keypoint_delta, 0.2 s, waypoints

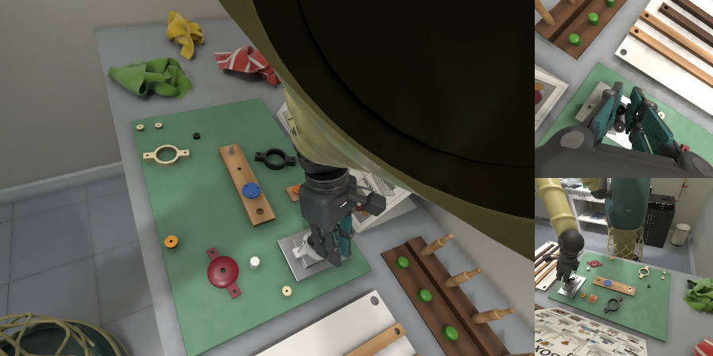R 176 452 191, 30 89 -34, -75 1 -66, 15. Base. Camera 1361, 10 80 60, 99 -12 0

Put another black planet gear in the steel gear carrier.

R500499501507501506492501493 B500500500
